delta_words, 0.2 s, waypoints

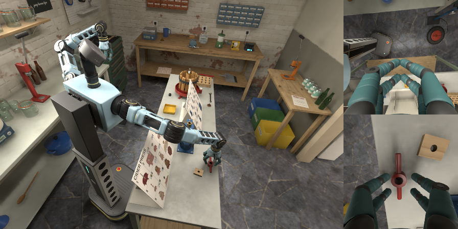R 313 972 658, 0 100 0, -99 0 16, 42, tips 19 -29 132, 19 29 131, -19 29 131, -19 -29 131. L -445 563 1231, 0 100 0, 24 0 97, 0, tips 19 5 130, 19 -8 130, -19 -6 130, -19 7 130. Base. Camera 1022, 4 66 75, 100 -6 0

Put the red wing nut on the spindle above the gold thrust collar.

R right 4 down 21 away 4 ccw 1 open 1i500500500m500499500r500501500 L right 0 tipaway 0t500498499i500503499m500504499r500496499 B500500500
